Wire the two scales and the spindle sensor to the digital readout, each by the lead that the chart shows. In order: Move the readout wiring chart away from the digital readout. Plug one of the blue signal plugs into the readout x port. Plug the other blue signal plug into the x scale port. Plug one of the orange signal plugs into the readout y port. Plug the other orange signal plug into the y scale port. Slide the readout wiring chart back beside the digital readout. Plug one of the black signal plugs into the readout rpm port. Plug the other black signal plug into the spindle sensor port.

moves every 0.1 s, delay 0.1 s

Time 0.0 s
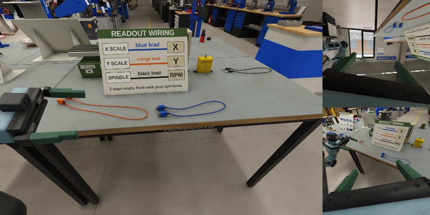C540 R547521274445544571573484566110e629553239 L456553309595519525478481596110e385606255 E517540

hold
R500498500 L500498500
R500494499e501492497 L500493500e496492498
R500488499e502486494 L500487500e494484496
R500482499501500500500e502481493 L500482499501500500500e495479496
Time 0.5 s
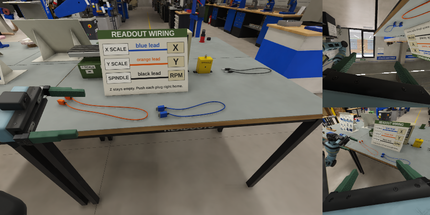C540 R547520274445544571573484566110e630553239 L456553309595519525478481596110e384605256 E517540

R500477500e501477494 L500478499e494476498
R500473500e500472496 L500473500e493472501
R499473499e500473496 L500474500e495473501
R499477499e500477495 L500477500e497476499
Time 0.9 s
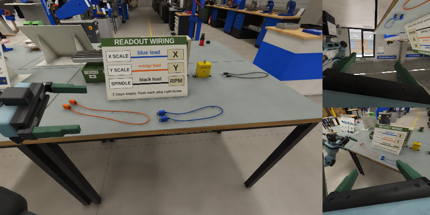C540 R548519277445544571573484566110e631551239 L457551312595519525478480596110e382603258 E517540

R500479499e500479494 L500478500e498478498
R500478499501500500500e500479493 L499478500501500500500e499477498
R500477499e500478493 L499478500e499477497
R500478499e499478492 L500478499e499476497
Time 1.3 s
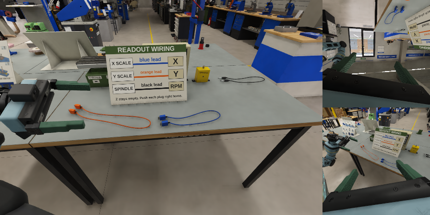C540 R549519280445543572573483566110e632552240 L458551315595518525478480595110e383603261 E517540

R500478499e499478491 L500477499e499476496
R500478499e499478490 L500478500e499476495
R500479499e499478488 L500479500e500476494
R500479500501500500500e499478487 L500479500500500500500e500476494
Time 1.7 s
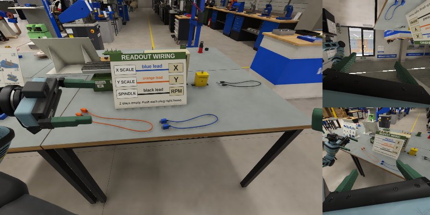C540 R550521285445543572573483566110e633554242 L460553321595518525478479595110e384604266 E517540

R500478500e498479487 L500478499e499476494
R499479499500500500500e497479487 L499479499e498476494
R500480500e496480486 L499481500e498475493
R500483501e496482483 L500484501e497476492
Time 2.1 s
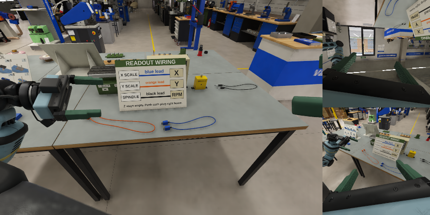C540 R553523294445543572573482566110e634556245 L462555330595518525478479595110e386604272 E517540

R501488502499500500500e496486481 L501488502e498478491
R502495504498500500500e496492483 L501495502499500500500e497483491
R501501505498500501500e498498491 L500502502498500501500e496490494
R501504503 L500504502
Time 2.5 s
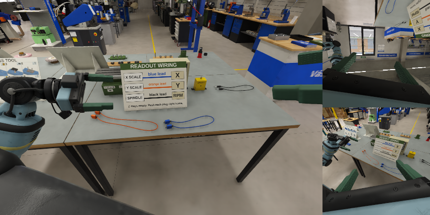C540 R556527305445544571573484566110e636559248 L465559340595519525479481596110e388604278 E517539

hold
hold
hold
hold
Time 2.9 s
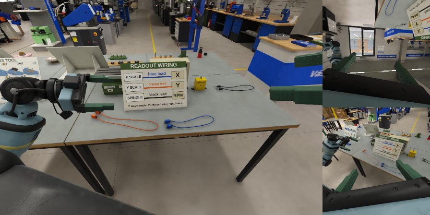C540 R556527305445544571573485566110e636559247 L465559340595519525479481596110e387603278 E517540

B503499501
B510497504
B518494508
B525491511
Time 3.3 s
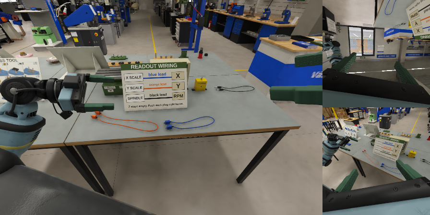C540 R556527305445544571573484566110e636559248 L465559340595519525479481596110e388604279 E517540

R502500503 B532489514
B539487517
B545485519
B550484522
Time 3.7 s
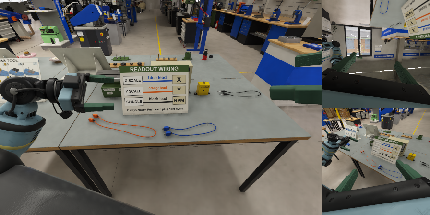C540 R556527305445544571573484566110e636559248 L465559340595519525479481596110e388604278 E517540

B555482524
B559481526
B562480527
B565479528
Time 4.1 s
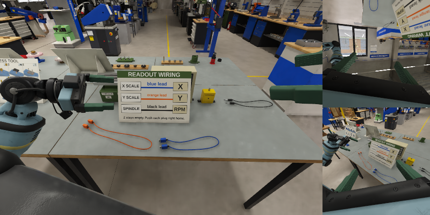C540 R556527305445544571573485566110e636559247 L465559340595519525479481596110e387603278 E517540

B566478529
B567478529
B567479529
B567479529
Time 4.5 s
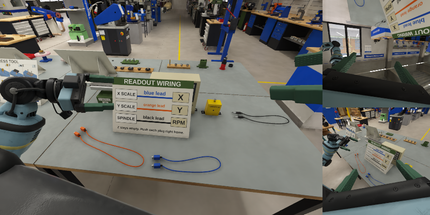C540 R556527305445544571573485566110e635559247 L465559340595519525479481596110e387603278 E517540

B565479528
B562480527
B558481526
B554483524
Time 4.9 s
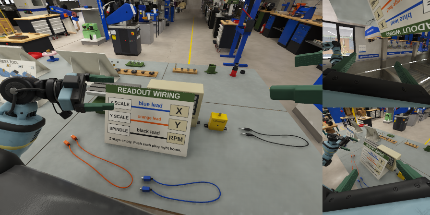C540 R556527305445544571573485566110e635559247 L465559340595519525479481596110e387603278 E517540

B549484521
B544485519
B538487516
B531490514
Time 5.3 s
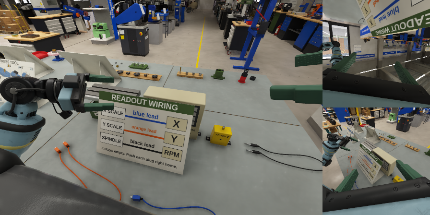C540 R556527305445544571573485566110e635559247 L465559339595519525479481596110e387603277 E517540

B524492511
B516494507
B509497503
hold
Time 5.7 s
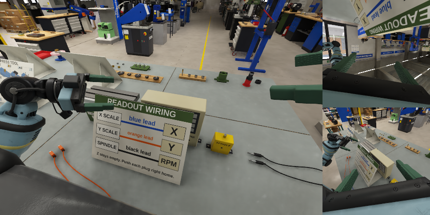C540 R556527305445544571573485566110e635559247 L465559339595519525479481596110e387603277 E517540

hold
hold
hold
hold
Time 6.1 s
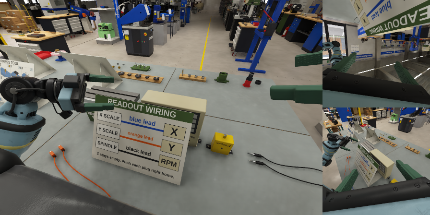C540 R556527305445544571573484566110e636559247 L465559340595519525479481596110e387603278 E517540

E500501
E501515
E502537
E502555
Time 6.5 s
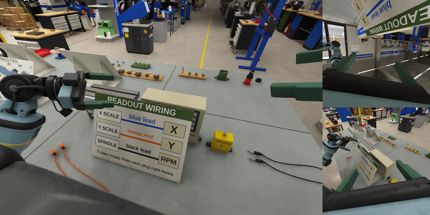C543 R556525305445544571573484566110e636558247 L466558340595519525479481596110e388602279 E517543

E502554
hold
hold
hold
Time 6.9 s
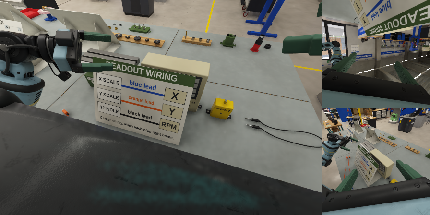C553 R557522307445544571574485566110e636554249 L466554343595519524480481596110e388599282 E517553

hold
hold
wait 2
L501484501500500500460
L504467504500500500460
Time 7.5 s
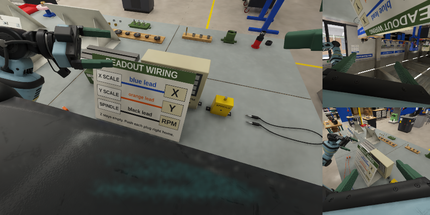C554 R557522307445544571574485566110e636554249 L466552343595519524480481596103e387597283 E517554

L510457513500500500460
L516457520499501501461
L519469522495504504500e501456539
L519484522490507507500e506458536
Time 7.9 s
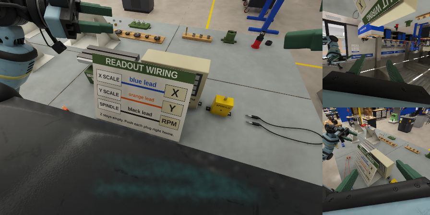C554 R557522307446544571574484566110e636554249 L473535350595523520483483597049e386580300 E518554

L516497519487510510500
L514504516485512513500
L513511513484513515500
L512515510484514516500
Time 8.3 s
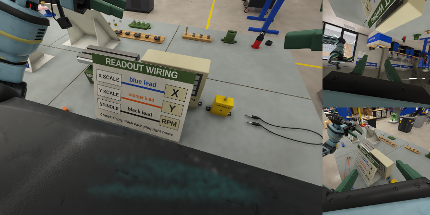C554 R557522307446544571574484566110e636554249 L480537358589545493504507600050e396567315 E517554

L510519509486514517500
L508521508487514518500
L507527507487513519500e531478518
L506532507488513519500e527477514
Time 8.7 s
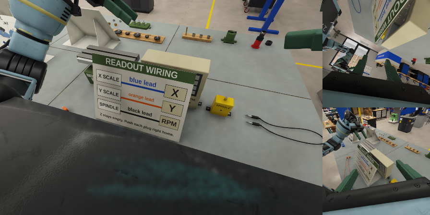C554 R557522307446544571574484566110e636554249 L483546361572561468518528594050e411558325 E517554

L504538506489513518500e522478511
L502544504491512517500e520483509
L500542503494509514500e514488505
L500534501496506509500e508491503
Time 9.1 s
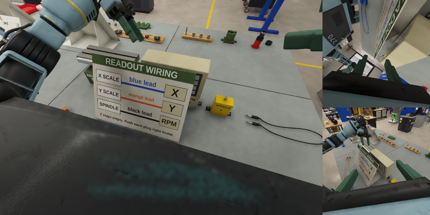C554 R557522307446544571574484566110e636554249 L484563363549570448525546585050e419550329 E517554

L499524500498503505500e503495501
L499513500e500498500
L500504500500500501500e499498500
L500502500
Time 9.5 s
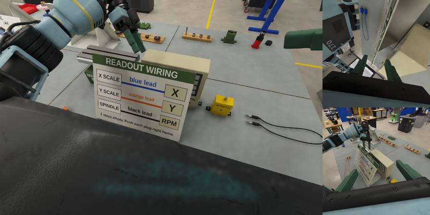C554 R557522307446544571574484566110e636554249 L484570363544571445525549583050e420549329 E518554

hold
hold
hold
hold
L499510496
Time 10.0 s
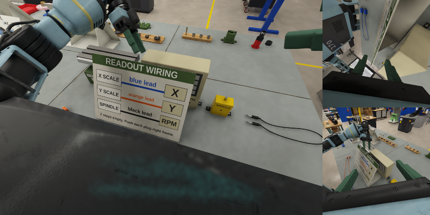C554 R557522307445544571574484566110e636554249 L484570363543571445525549583050e420549329 E517554

L497520491500500500495
L496526488
L496525487500500500480
L496521489
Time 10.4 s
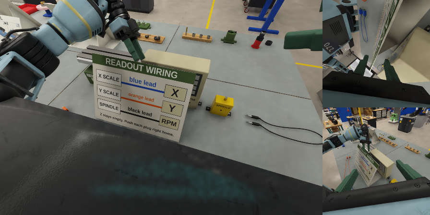C554 R557522307445544571574485566110e636554249 L482578359543571445525549583038e414555326 E517554

L497514492
L499507496
hold
hold
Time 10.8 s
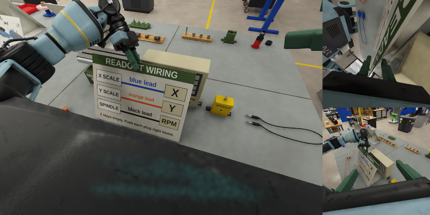C554 R557522307445544571574484566110e636554249 L481584356543571445525549583030e411557325 E517554

L500499500500500500470
hold
L500500500
hold
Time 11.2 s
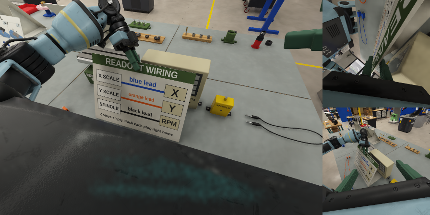C554 R557522307445544571574484566110e636554249 L481583356543571445525549583006e411557325 E517554

hold
hold
hold
hold
L499492493
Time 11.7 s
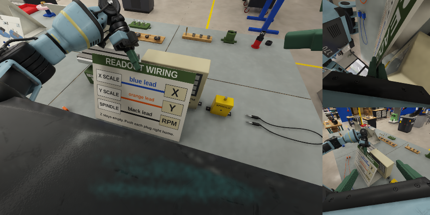C554 R557522307445544571574484566110e636554249 L481583356543571444526550583002e412557325 E517554

L498483484502499500500
L502476475501500500500
L509477471
L523485473
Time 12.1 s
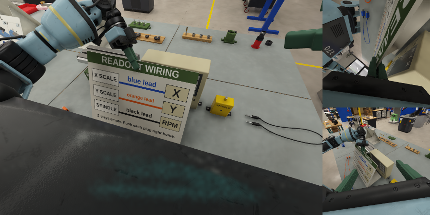C554 R557522307445544571574484566110e636554249 L483575346543572446525548584002e406555323 E518554

L534493477
L540498480
L541499483
L541499484e525498509
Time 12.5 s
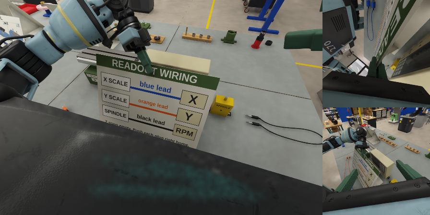C554 R557522307445544571574485566110e636554249 L499574337543572446525548584002e413556326 E517554

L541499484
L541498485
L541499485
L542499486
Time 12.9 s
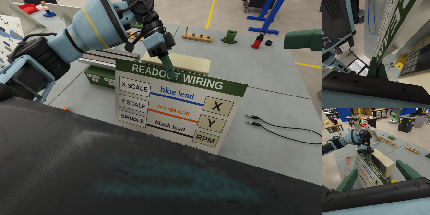C554 R557522307446544571574485566110e636554249 L517574331543572446525548584002e425556330 E517554

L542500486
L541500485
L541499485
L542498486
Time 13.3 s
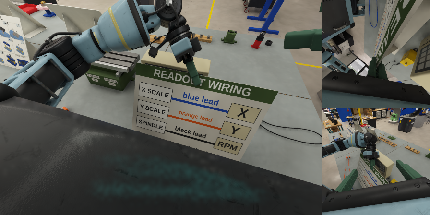C554 R557522307446544571574484566110e636554249 L535574324543572446525548584003e440555331 E517554

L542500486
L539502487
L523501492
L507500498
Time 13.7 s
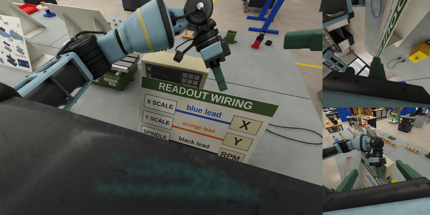C554 R557522307445544571574485566110e636554249 L550574319543572445525549584000e454554331 E517554

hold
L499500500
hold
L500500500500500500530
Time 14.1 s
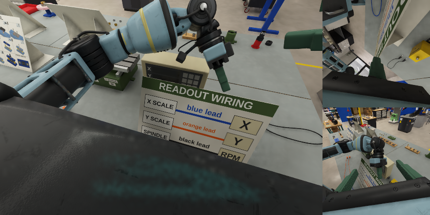C554 R557522307445544571574484566110e636554249 L551574319543572446525548584000e454554331 E518554

L490498506500501501500
L478495513500502503538
L471496516501503504500
L470499515501504505500
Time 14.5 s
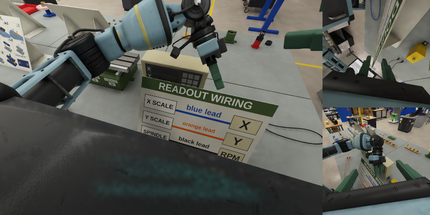C554 R557522307445544571574484566110e636554249 L543573324539574445525549584039e450553331 E517554

L480502510501504505500
L492505502501503505500
L498511494
L498516491
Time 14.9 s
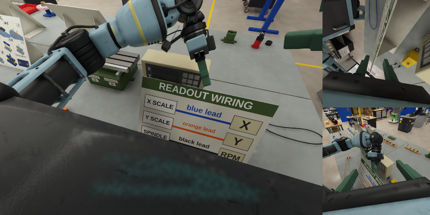C554 R557522307445544571574485566110e636554249 L537575325532577444526549583039e448552331 E518554

L496523488
L495527486501500500485
L496522488
L498513492
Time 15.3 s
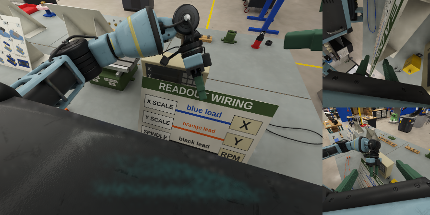C554 R557522307445544571574485566110e636554249 L536585320532577445526549583025e444558331 E518554

L499506496
hold
hold
L500500501500500500475
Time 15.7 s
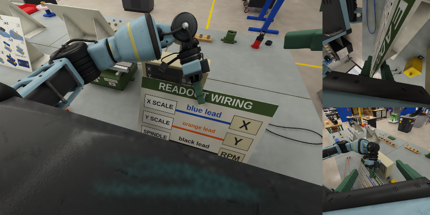C554 R557522307445544571574484566110e636554249 L535587319532577445526549583024e443559331 E517554

hold
hold
hold
hold
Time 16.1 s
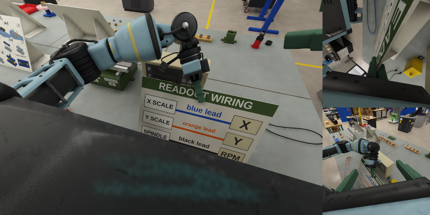C554 R557522307445544571574485566110e636554249 L535586319532577444526549583002e444559331 E517554

hold
L502492499
L506485498
L518486495500500500500
L528494492
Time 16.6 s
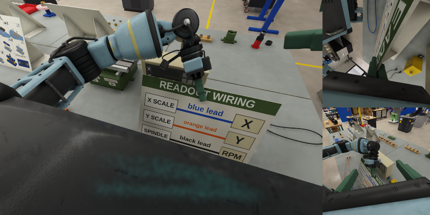C554 R557522307446544571574484566110e636554249 L537583319532577446526548584002e447557331 E517554

L533498491
L534499492
L533500492
L533499491
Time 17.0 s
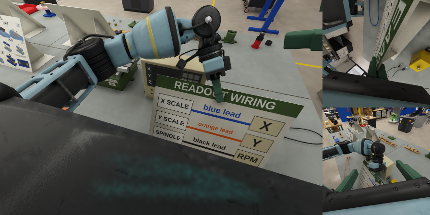C554 R557522307446544571574485566110e636554249 L551582315532577445526549584002e461555329 E517554

L533499491
L533499491
L533499491
L532499491
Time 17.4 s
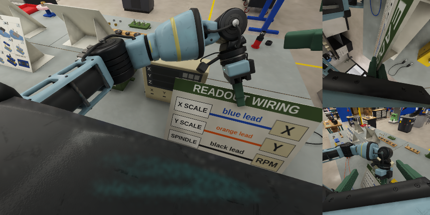C554 R557522307446544571574484566110e636554249 L566582311532577445526549583002e475553324 E517554

L531499492
L529499492
L521501494
L513504496
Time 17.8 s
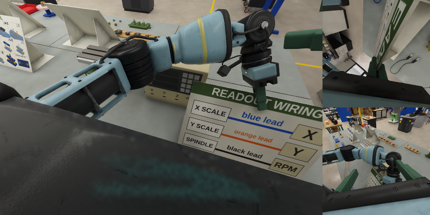C554 R557522307446544571574484566110e636554249 L579582307532577445526549583002e488551318 E518554

L505507499
L501509500
L500508500
L500505500
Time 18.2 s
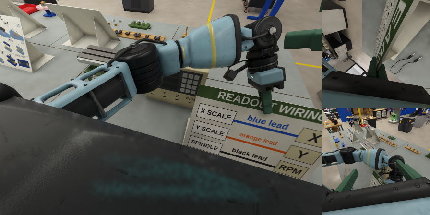C554 R557522307445544571574485566110e636554249 L581586307532577445526549584002e489553316 E517554

L500502500
hold
hold
L500502499501500501533
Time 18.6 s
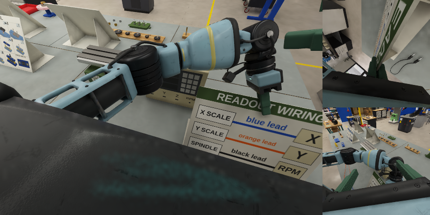C554 R557522307445544571574485566110e636554249 L581586307532577445526549583002e490553316 E517554

hold
L500501499500500500500
hold
hold
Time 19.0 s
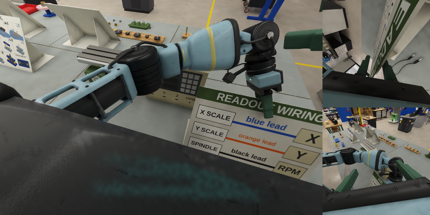C554 R557522307445544571574485566110e636554249 L581587307532577445526549583035e489553316 E517554

hold
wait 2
L491488510
L481475520
L473465529
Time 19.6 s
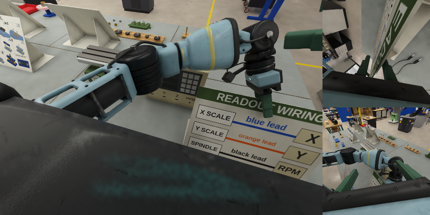C554 R557522307445544571574485566110e636554249 L579583310532577445525549583035e486550319 E517554

L468462530
L461462518
L454467502
L446479490501501501500
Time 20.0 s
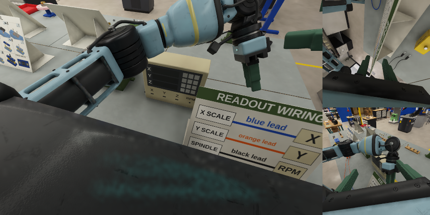C554 R557522307445544571574485566110e636554249 L564568319532577445525549584035e471545326 E517554

L441491484503501503500
L439501480506502508500
L439507478510503513500
L440513476513504517500
